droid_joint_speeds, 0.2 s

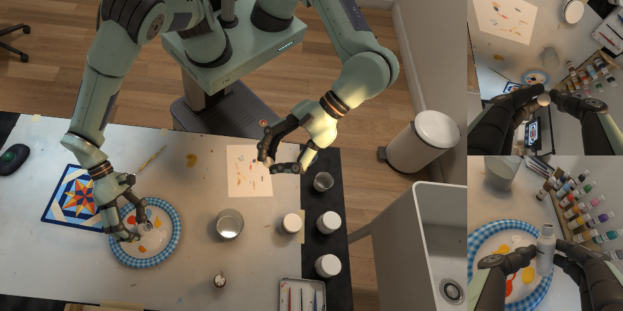R joints 33 34 -47 107 81 70 -115, 460 -725 843, 78 -8 -62, 36 -76 55, 26, tips 0 -24 176, 15 24 177, -15 24 177. L joints -50 73 -40 33 32 93 165, 597 -381 1060, -12 -64 -76, 97 -23 4, 10, tips 0 19 176, 15 -10 177, -15 -18 178. Torso joints 446. Camera 766 -688 1693, -33 34 -88, 64 77 6

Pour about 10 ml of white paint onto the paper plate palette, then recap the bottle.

[-0.01, -0.26, 0.20, 0.38, -0.17, 0.27, -0.38, 0.93, 0.000, 0.000, 0.000, 0.000, 0.000, 0.000, 0.000, 0.000, 0.000, 0.00, 0.00, 0.00, 0.00, 0.00, 0.00, 0.00, 1.00, 0.000, 0.000, 0.000, 0.000, 0.000, 0.000, 0.000, 0.000, 0.000, 0.000]
